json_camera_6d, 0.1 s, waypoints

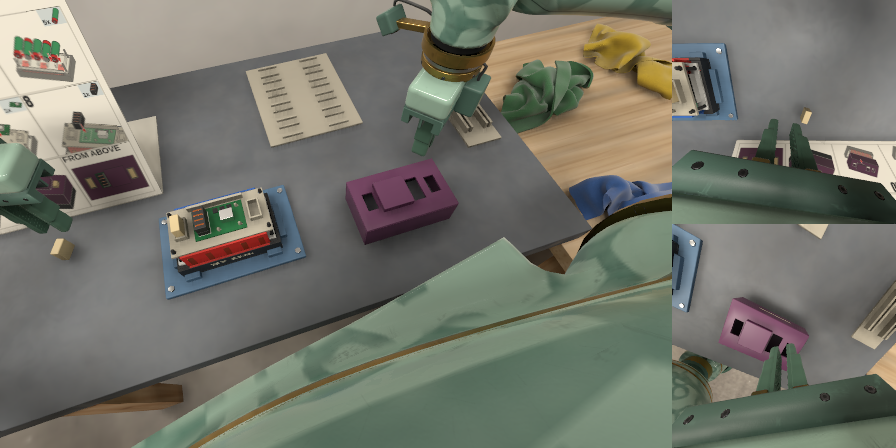R 122 -115 455, 0 47 88, 52 -75 41, 9. L -374 -3 426, 1 48 88, -100 8 -3, 18. Base. Head -29 62. Camera 471, 0 -47 -88
{"right": {"position": [0.122, -0.115, 0.455], "rotation": [-0.856, -0.455, 0.245, 0.517, -0.754, 0.405], "gripper": 0.009}, "left": {"position": [-0.374, -0.003, 0.426], "rotation": [0.088, 0.874, -0.478, -0.996, 0.083, -0.032], "gripper": 0.018}, "base": [0.000, 0.000, 0.000], "head": [-0.501, 1.083]}

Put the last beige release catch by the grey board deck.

{"right": {"position": [0.122, -0.115, 0.455], "rotation": [-0.860, -0.451, 0.240, 0.511, -0.758, 0.406], "gripper": 0.010}, "left": {"position": [-0.417, 0.017, 0.460], "rotation": [0.027, 0.877, -0.480, -1.000, 0.025, -0.011], "gripper": 0.018}, "base": [0.000, 0.000, 0.000], "head": [-0.492, 1.078]}
